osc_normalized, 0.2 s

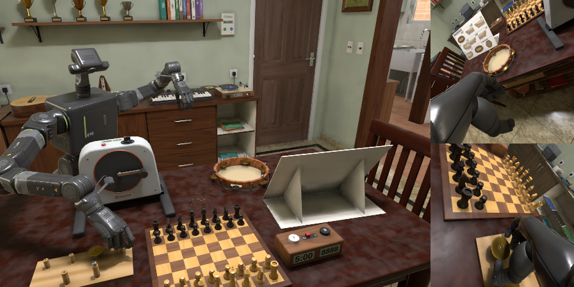R 642 -411 799, -1 1 -100, 100 7 -1, 30, tips 15 16 108, 16 79 109, 6 44 75, -10 40 67, -21 39 60. L 344 382 1010, 0 0 -100, -91 42 0, 52, tips 15 -14 124, 21 -80 126, 4 -80 125, -13 -81 122, -28 -83 109. Base. Camera 1276 -905 1450, -46 80 -38, 87 49 -2

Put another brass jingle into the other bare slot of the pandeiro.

[0.000, 0.000, 0.000, 0.000, 0.000, 0.000, 0.83, 0.009, 0.050, -0.009, 0.004, -0.055, -0.004, 0.000, 0.000, -0.007, 0.000, 0.000, 0.000, 0.000, 0.000, 0.000, 0.000, 0.000, 0.000, 0.000, 0.000, 0.000, -0.08, 0.000, 0.000, 0.000, 0.000, 0.000, 0.000, 0.000, 0.000, 0.000, 0.000, 0.000, 0.000, 0.000, 0.000, 0.000, 0.000, 0.000, 0.000]
